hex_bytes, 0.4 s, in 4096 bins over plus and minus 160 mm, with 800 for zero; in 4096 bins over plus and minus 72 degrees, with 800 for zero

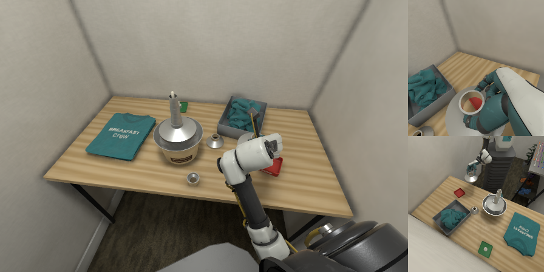R 196 465 431, -15 70 70, 98 1 19, 28, tips 15 17 124, 15 75 125, 6 46 63, -10 43 56, -22 42 51. Base. Head -23 46. Camera 750, 0 72 70, 100 0 0

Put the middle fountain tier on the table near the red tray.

4BEB6B9057247FD8DDDC9800800800800800800800800800800800800800800800800800800800800
